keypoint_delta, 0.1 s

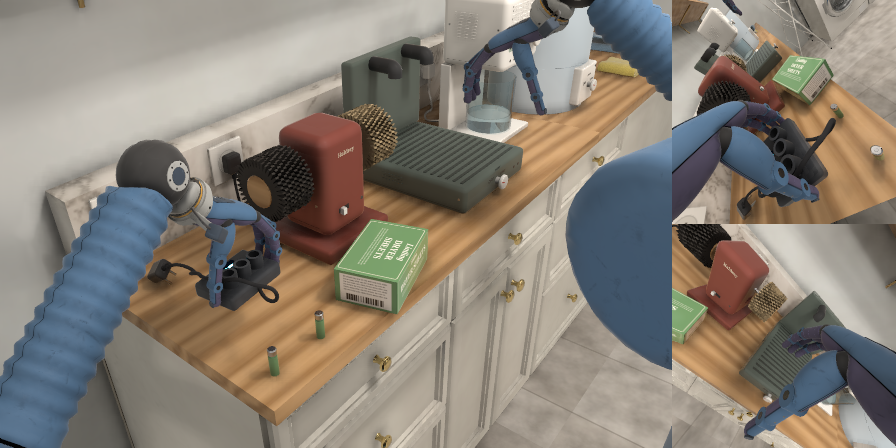R 283 384 1035, 0 100 -1, -76 0 65, 116, tips 15 -27 139, 23 111 142, 6 111 142, -11 112 137. L -168 529 733, 1 100 0, -59 0 -80, 105, tips 15 15 142, 23 -105 142, 6 -105 142, -11 -105 137. Camera 636, -3 52 86, 100 5 0

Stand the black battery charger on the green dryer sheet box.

R519497512500500501500500501 L518494503520499505478499496t500472503i499522501m500513500r500505500
